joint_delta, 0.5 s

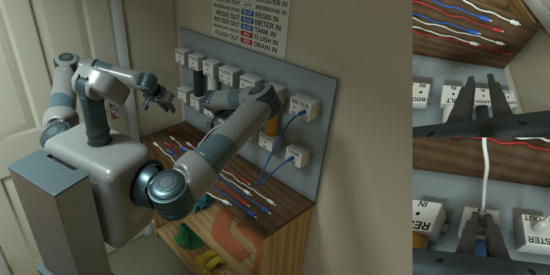R joints 108 10 -117 90 -113 72 -76, 770 -42 220, 61 -19 -77, 30 96 0, 15. L joints 114 50 -112 122 -119 76 -91, 666 288 278, 62 13 -77, -20 98 0, 25. Torso joints 707. Base. Camera -458 -746 1042, 69 51 -52, 58 -81 -2

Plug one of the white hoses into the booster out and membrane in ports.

R500498500497501504502510 L501502500502500501501500
